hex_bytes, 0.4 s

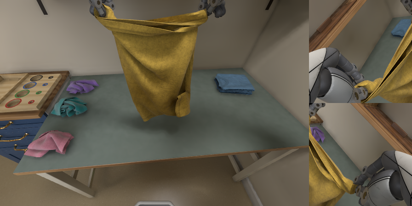R 129 64 336, 0 100 0, -43 0 90, 0, tips 21 62 127, 29 66 137, 6 47 130, -11 52 131. L -117 64 340, 0 100 1, -44 1 -90, 0, tips 19 -52 131, 24 -66 137, 5 -59 135, -12 -55 131. Base. Head 0 46. Camera 1347, 0 72 69, 100 0 0

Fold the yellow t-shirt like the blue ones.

8198217D9800800800FFF8008008008008008008008008008008008007E48188577FD80178BFFF800800800800800800800800800800800800800800800800800
